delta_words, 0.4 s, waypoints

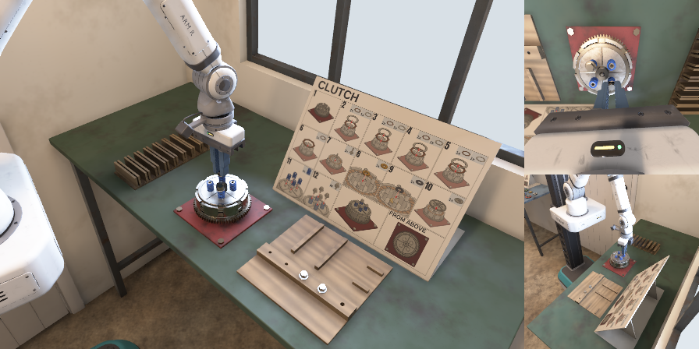R -91 561 729, 0 100 0, -79 0 61, 11. Camera 672, 0 62 78, 100 -1 0

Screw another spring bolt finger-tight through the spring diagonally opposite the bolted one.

R right 3 up 1 away 1 cw 54 close 11
